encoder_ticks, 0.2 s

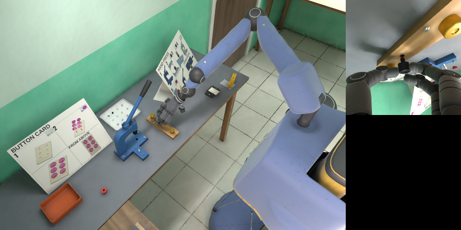R joints 107 26 -118 120 -25 -19 43, 718 158 56, 36 61 -70, -72 66 22, 15, tips 0 -21 158, 15 21 160, -15 12 158. Torso joints 551. Camera -38 702 1238, 47 -41 -78, -69 -73 -3
3265,2342,711,3409,1758,1834,2537,15,0,-21,158,15,21,160,-15,12,158,551

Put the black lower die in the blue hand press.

3265,2342,711,3409,1758,1834,2537,4,0,-12,154,15,11,157,-15,25,164,551
